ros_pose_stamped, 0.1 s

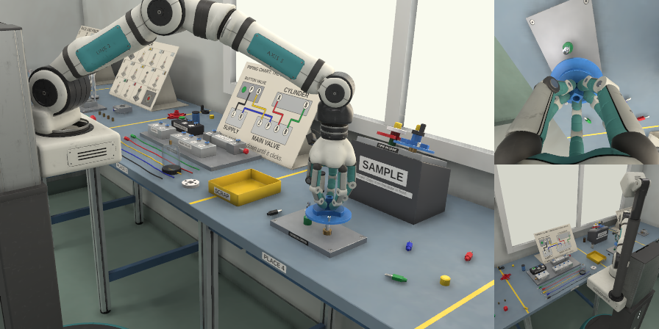R 460 -546 97, -2 -1 -100, 35 -94 1, 18, tips 0 -16 147, 15 -5 146, 10 14 147, -10 15 147, -17 -5 147. Base. Camera -376 -1332 590, 57 75 -34, 80 -60 1
pose: {position: {x: 0.4600, y: -0.5461, z: 0.0970}, orientation: {x: 0.984, y: 0.179, z: -0.011, w: 0.005}}
gripper: {position: 0.0179}
thumb: {thumb_x: 0.0000, thumb_y: -0.0158, thumb_z: 0.1469}
index: {index_x: 0.0152, index_y: -0.0048, index_z: 0.1459}
middle: {middle_x: 0.0101, middle_y: 0.0139, middle_z: 0.1472}
ring: {ring_x: -0.0102, ring_y: 0.0146, ring_z: 0.1472}
little: {little_x: -0.0170, little_y: -0.0052, little_z: 0.1466}
base: {forward: 0.0000, left: 0.0000, turn_left: 0.000}

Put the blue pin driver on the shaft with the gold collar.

pose: {position: {x: 0.4594, y: -0.5458, z: 0.0916}, orientation: {x: 0.984, y: 0.179, z: -0.011, w: 0.004}}
gripper: {position: 0.0031}
thumb: {thumb_x: -0.0010, thumb_y: -0.0010, thumb_z: 0.1391}
index: {index_x: 0.0011, index_y: 0.0018, index_z: 0.1378}
middle: {middle_x: -0.0029, middle_y: -0.0015, middle_z: 0.1359}
ring: {ring_x: 0.0009, ring_y: -0.0035, ring_z: 0.1351}
little: {little_x: 0.0021, little_y: 0.0022, little_z: 0.1347}
base: {forward: -0.0001, left: 0.0001, turn_left: 0.000}
